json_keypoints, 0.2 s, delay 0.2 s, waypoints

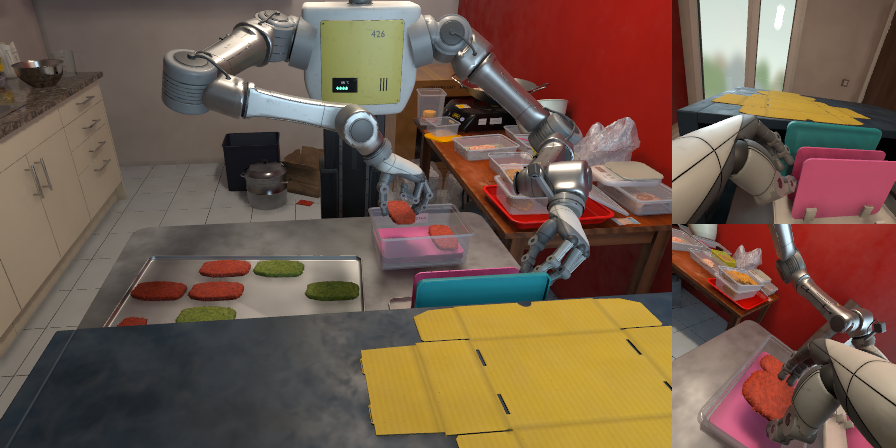R 468 65 122, -1 1 -100, -9 100 2, 56, tips 12 11 134, 25 83 136, 7 83 135, -11 46 62. L 731 256 118, 28 -68 -68, -96 -22 -18, 14, tips 16 -35 134, 25 -66 135, 7 -66 135, -11 -43 71. Base. Camera 1420 -132 614, -87 4 -48, 5 100 -1
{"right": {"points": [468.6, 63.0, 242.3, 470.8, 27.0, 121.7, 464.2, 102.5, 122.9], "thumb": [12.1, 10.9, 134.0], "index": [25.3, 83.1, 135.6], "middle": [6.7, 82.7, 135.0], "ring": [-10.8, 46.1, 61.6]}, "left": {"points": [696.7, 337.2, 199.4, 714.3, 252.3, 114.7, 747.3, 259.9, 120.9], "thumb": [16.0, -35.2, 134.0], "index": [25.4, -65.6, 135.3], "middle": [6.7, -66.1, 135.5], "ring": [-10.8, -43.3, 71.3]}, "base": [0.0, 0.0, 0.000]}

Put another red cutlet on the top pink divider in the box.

{"right": {"points": [468.4, 67.9, 241.3, 469.5, 39.9, 120.7, 465.9, 100.7, 122.0], "thumb": [11.1, 19.9, 133.0], "index": [25.7, 80.9, 134.8], "middle": [6.6, 78.9, 134.8], "ring": [-10.8, 45.7, 61.9]}, "left": {"points": [698.1, 336.9, 200.1, 714.2, 252.0, 115.0, 747.2, 259.4, 120.8], "thumb": [16.2, -35.0, 134.0], "index": [25.4, -65.7, 135.4], "middle": [6.6, -66.6, 134.7], "ring": [-10.8, -43.3, 71.2]}, "base": [0.2, -0.2, 0.000]}
